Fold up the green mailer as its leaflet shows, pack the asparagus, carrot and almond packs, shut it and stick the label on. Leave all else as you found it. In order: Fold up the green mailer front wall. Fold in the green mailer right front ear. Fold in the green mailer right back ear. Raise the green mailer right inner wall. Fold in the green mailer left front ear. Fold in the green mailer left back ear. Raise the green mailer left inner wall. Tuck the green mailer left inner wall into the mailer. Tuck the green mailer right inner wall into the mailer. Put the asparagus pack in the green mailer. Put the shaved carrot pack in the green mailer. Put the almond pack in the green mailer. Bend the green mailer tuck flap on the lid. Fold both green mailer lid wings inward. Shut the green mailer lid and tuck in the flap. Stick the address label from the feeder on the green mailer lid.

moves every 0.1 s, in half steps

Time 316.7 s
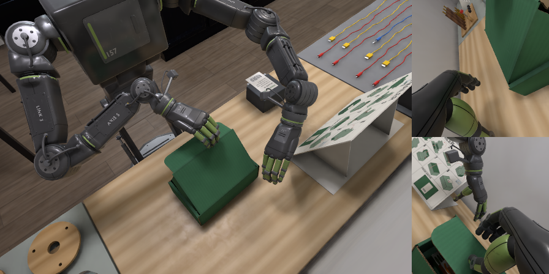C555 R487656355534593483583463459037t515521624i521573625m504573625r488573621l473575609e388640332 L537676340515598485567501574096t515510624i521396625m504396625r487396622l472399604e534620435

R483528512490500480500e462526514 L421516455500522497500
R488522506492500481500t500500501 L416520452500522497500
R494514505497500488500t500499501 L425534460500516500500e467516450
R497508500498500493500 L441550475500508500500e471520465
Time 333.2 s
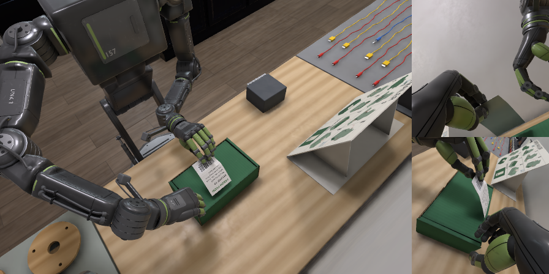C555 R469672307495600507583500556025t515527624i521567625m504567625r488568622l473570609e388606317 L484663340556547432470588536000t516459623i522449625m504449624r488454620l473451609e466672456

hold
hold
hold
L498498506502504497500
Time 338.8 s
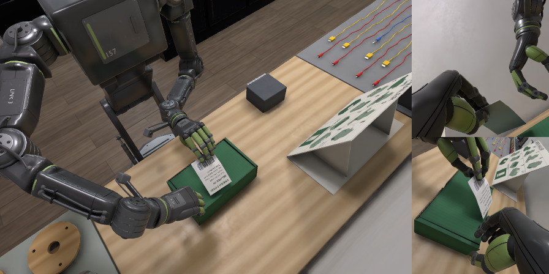C555 R469672308495600507582500557025t515527624i521566626m504567625r488567622l473569609e387606317 L483662341553547430477588542000t515465623i522454624m504452625r487453622l473451610e469672459

hold
hold
hold
hold
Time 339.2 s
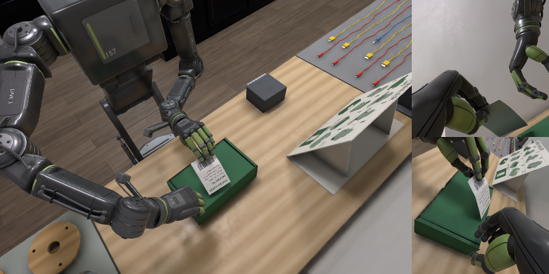C555 R469672308495600507582500557025t515527624i521566626m504567625r488567622l473569609e387606317 L483662341553547430477588542000t515465623i522454624m505453625r487453622l473451610e469672459

hold
L498502503495490504500
L493508502490478510500
R500496503 L490510503492476511500
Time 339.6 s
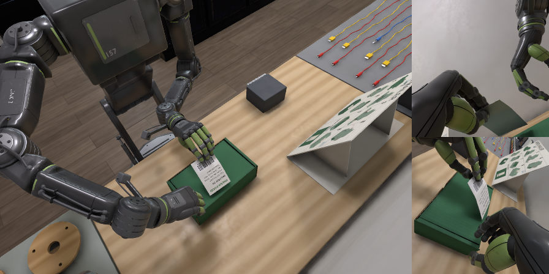C555 R469672308495600507582500557025t515527624i521567626m504567625r488567622l473569609e387606317 L483663341557547432471588537000t515465623i522454624m505453625r487453622l473451610e465672457

L490510503493480510500
L492520507495488506500t501489497m500505497
L492530511
L490532517
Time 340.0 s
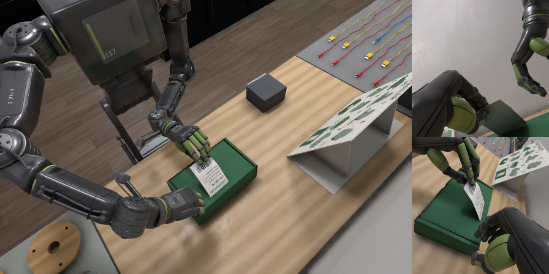C555 R469672308495600507582500557025t515527624i521566626m504567625r488567622l473569609e387606317 L481667342561547436464588530000t515465623i522454624m504453625r487453622l473451610e460672455

L488532519
L488532519
L488534516
L488536516
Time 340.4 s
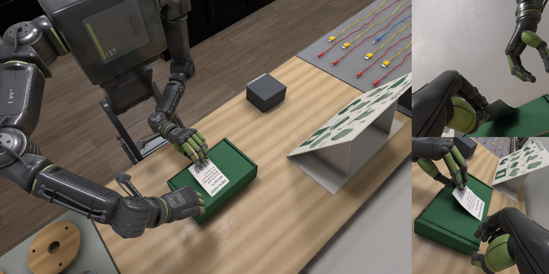C555 R469671308495600507582500557025t515527624i521566626m504567625r488567622l473569609e387606317 L478675346561547436464588530000t515465623i522454624m504453625r487453622l473451610e460672458

L489532514
L496518509
L499504504
hold
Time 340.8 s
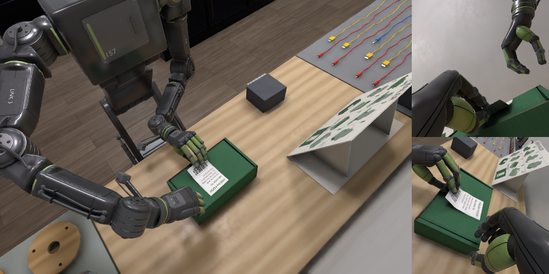C555 R469672308495600507582500557025t515527624i521567626m504567625r488567622l473569609e387606317 L476680347561547436464588530000t515465623i522454624m504453625r487453622l473451610e460672459

hold
hold
hold
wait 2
R518500526 L500496503500502500500
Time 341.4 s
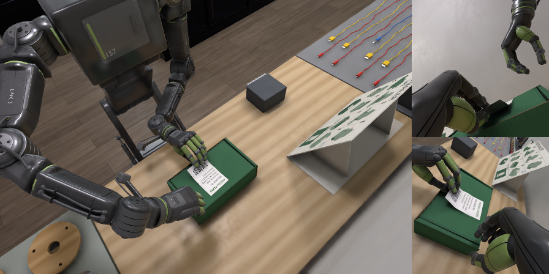C555 R470672308495600507582500557025t515527624i521566626m504567625r488567622l473569609e387606317 L476680347561547436464588530000t515465623i522454624m504453625r487453622l473451610e460672459

R537504551 L502496501500506500500e518500503
R549506567 L503498502500508500500
R554506574e540498507 L503498502500506500500
R553508573e543498510
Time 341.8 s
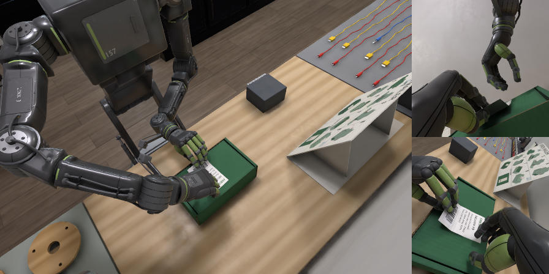C555 R481674323495600507582500557025t515527624i521566626m504567625r488567622l473569609e394606318 L477680347558547434465588532000t515465623i522454624m504453624r487453622l473451610e463672460

R549508565e542500511
R537514551
R525520537
R511524518
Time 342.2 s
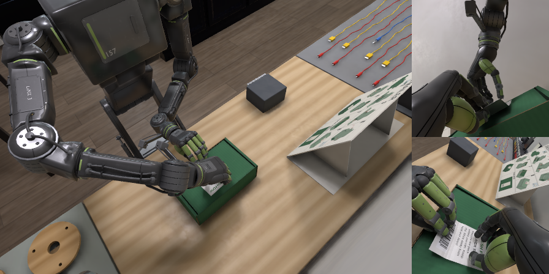C555 R488678332495600507582500557025t515527624i521566626m504567625r488567622l473569609e401607320 L477680347558547434465588532000t515465623i522454624m504453624r487453622l473451610e463672460

R502522507
R499516502
R499512502 Lm500505497
R499510502
